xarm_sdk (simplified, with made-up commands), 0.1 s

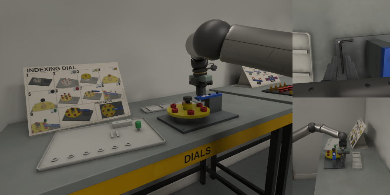R -9 -591 59, -8 0 -100, 0 100 0, 16. Camera 587 10 260, -42 -88 -22, -89 44 -6
arm.set_servo_cartesian([-9.0, -591.1, 58.7, 179.7, -4.4, -179.7])
arm.set_gripper_position(124)

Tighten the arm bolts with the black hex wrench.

arm.set_servo_cartesian([-13.4, -590.5, 37.8, 179.9, -0.5, -179.2])
